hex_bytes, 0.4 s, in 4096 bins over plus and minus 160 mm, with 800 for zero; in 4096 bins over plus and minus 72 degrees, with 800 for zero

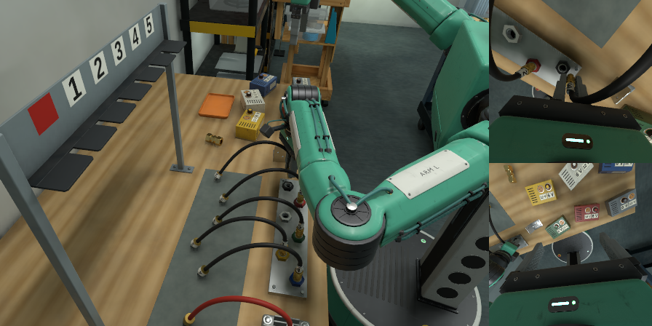R 173 334 998, 0 100 0, 35 0 94, 110. L 148 595 679, -2 100 -9, -26 8 96, 17. Camera 1450, 2 64 76, 100 -4 0

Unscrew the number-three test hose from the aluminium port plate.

80780B8048008007FF00075493D955914872807FFF
